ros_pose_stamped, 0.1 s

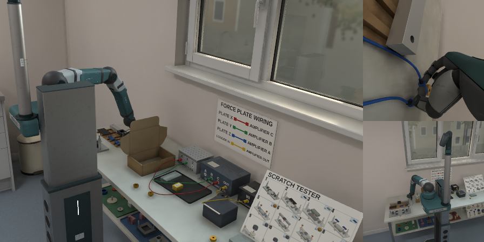R 224 -641 20, -35 -45 -82, 81 -59 -2, 2, tips 18 34 106, 20 59 108, 7 44 64. Base. Camera -1629 552 1012, 73 -58 -36, -60 -79 6
pose: {position: {x: 0.2242, y: -0.6413, z: 0.0204}, orientation: {x: 0.848, y: 0.435, z: -0.274, w: 0.127}}
gripper: {position: 0.0021}
thumb: {thumb_x: 0.0182, thumb_y: 0.0345, thumb_z: 0.1056}
index: {index_x: 0.0195, index_y: 0.0588, index_z: 0.1077}
middle: {middle_x: 0.0066, middle_y: 0.0443, middle_z: 0.0636}
base: {forward: 0.0000, left: 0.0000, turn_left: 0.000}

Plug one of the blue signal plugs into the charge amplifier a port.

pose: {position: {x: 0.2239, y: -0.6408, z: 0.0547}, orientation: {x: 0.848, y: 0.436, z: -0.274, w: 0.126}}
gripper: {position: 0.0000}
thumb: {thumb_x: 0.0182, thumb_y: 0.0371, thumb_z: 0.1046}
index: {index_x: 0.0195, index_y: 0.0544, index_z: 0.1057}
middle: {middle_x: 0.0066, middle_y: 0.0441, middle_z: 0.0635}
base: {forward: 0.0002, left: 0.0000, turn_left: 0.000}
